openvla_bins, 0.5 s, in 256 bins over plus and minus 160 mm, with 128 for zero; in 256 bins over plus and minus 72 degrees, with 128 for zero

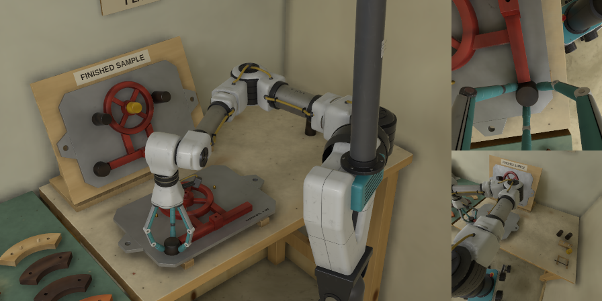R -139 242 1615, 1 84 55, -3 55 -84, 39, tips 0 -25 199, 23 13 199, -23 12 199. Base. Camera 1141, -2 -83 -55

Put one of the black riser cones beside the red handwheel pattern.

128 128 128 128 128 128 80 128 120 128 134 132 128 122 132 128 128 128 128
